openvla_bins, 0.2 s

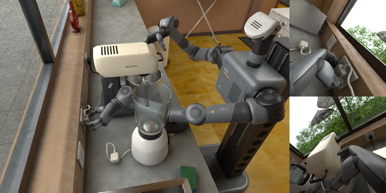R 47 -257 1091, -2 91 -42, -100 1 8, 96, tips 17 -13 122, 29 106 123, 6 107 125, -18 107 121. L -269 110 957, -94 27 20, -7 -75 66, 35, tips 12 -20 122, 26 -70 123, 6 -73 123, -14 -43 56. Camera 829, 1 -74 -67

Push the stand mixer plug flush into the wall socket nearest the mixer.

128 128 128 128 128 128 255 128 128 128 128 128 128 128 128 128 128 128 128 130 127 129 128 128 128 150 130 135 129 129 118 129 128 120 129 128 130 133
